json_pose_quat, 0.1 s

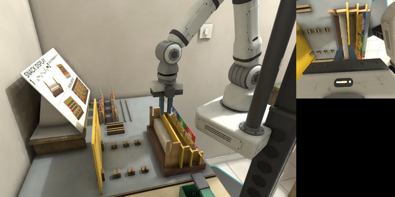R 147 407 177, -1 1 -100, -42 -91 0, 18. Base. Camera -288 836 537, 70 -55 -45, -62 -79 0
{"arm": {"position": [0.147, 0.407, 0.177], "rotation": [0.002, -0.976, 0.217, 0.007], "gripper": 0.018}, "base": [0.000, 0.000, 0.000]}

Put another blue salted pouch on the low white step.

{"arm": {"position": [0.201, 0.417, 0.176], "rotation": [0.002, -0.976, 0.217, 0.003]}}
